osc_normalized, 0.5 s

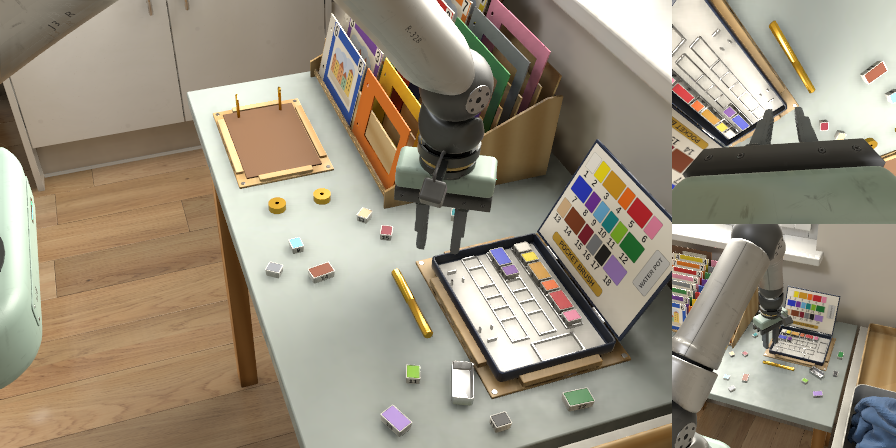R 603 -2 54, 1 0 -100, -87 50 -1, 30. Base. Camera 265 -644 726, 23 71 -67, 95 -30 0

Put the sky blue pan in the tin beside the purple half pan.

[-0.438, 0.250, -0.002, 0.001, -0.001, -0.586, 0.45, 0.000, 0.000, 0.000]
